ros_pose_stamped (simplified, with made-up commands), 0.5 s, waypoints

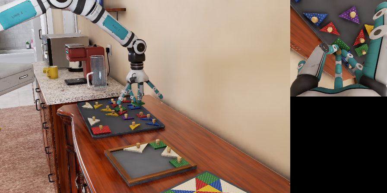R 537 464 73, 0 0 -100, -60 80 0, 10, tips 0 -13 147, 107 -35 134, 8 10 147, -8 10 147, -106 -35 135. Camera 875 -911 499, -21 94 -28, 98 21 -1
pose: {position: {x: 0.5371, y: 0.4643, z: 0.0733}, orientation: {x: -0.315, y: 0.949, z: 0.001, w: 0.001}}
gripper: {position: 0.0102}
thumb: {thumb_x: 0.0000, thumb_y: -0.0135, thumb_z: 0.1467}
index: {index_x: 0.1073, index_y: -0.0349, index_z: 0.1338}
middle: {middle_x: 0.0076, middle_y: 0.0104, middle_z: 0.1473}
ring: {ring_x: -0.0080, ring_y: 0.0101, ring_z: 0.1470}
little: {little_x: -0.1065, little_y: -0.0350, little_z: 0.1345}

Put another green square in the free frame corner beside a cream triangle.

pose: {position: {x: 0.5498, y: 0.3258, z: 0.0859}, orientation: {x: -0.295, y: 0.956, z: 0.000, w: -0.003}}
gripper: {position: 0.0000}
thumb: {thumb_x: 0.0000, thumb_y: -0.0095, thumb_z: 0.1446}
index: {index_x: 0.1034, index_y: -0.0339, index_z: 0.1368}
middle: {middle_x: 0.0050, middle_y: 0.0067, middle_z: 0.1452}
ring: {ring_x: -0.0061, ring_y: 0.0079, ring_z: 0.1454}
little: {little_x: -0.1047, little_y: -0.0340, little_z: 0.1358}
